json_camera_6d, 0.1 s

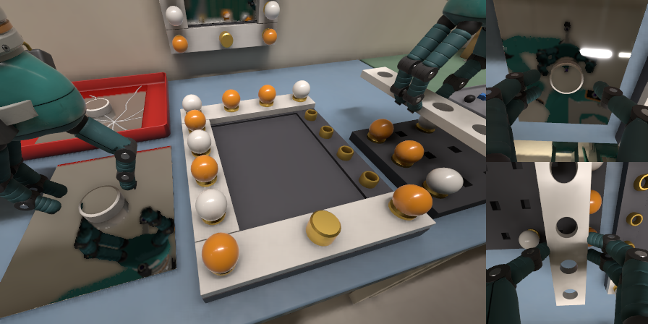R 264 -96 293, 0 69 72, -96 19 -18, 41, tips 0 -29 145, 12 30 146, -12 30 146. L -183 30 245, 0 70 72, 96 -19 19, 64, tips 0 41 145, 12 -40 146, -12 -40 147. Base. Head -9 46. Camera 242, 0 -70 -72
{"right": {"position": [0.264, -0.096, 0.293], "rotation": [0.266, 0.693, -0.670, -0.964, 0.194, -0.181], "gripper": 0.041, "thumb": [0.000, -0.029, 0.145], "index": [0.012, 0.030, 0.146], "middle": [-0.012, 0.030, 0.146]}, "left": {"position": [-0.183, 0.030, 0.245], "rotation": [-0.267, -0.689, 0.673, 0.964, -0.191, 0.186], "gripper": 0.064, "thumb": [0.000, 0.041, 0.145], "index": [0.012, -0.040, 0.146], "middle": [-0.012, -0.040, 0.147]}, "base": [0.000, 0.000, 0.000], "head": [-0.160, 0.799]}

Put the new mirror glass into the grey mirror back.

{"right": {"position": [0.264, -0.096, 0.293], "rotation": [0.266, 0.693, -0.670, -0.964, 0.194, -0.182], "gripper": 0.026, "thumb": [0.000, 0.001, 0.133], "index": [0.012, 0.003, 0.137], "middle": [-0.012, 0.003, 0.137]}, "left": {"position": [-0.183, 0.041, 0.255], "rotation": [-0.267, -0.690, 0.673, 0.964, -0.192, 0.186], "gripper": 0.054, "thumb": [0.000, 0.033, 0.145], "index": [0.012, -0.034, 0.146], "middle": [-0.012, -0.034, 0.147]}, "base": [0.000, 0.000, 0.000], "head": [-0.160, 0.798]}
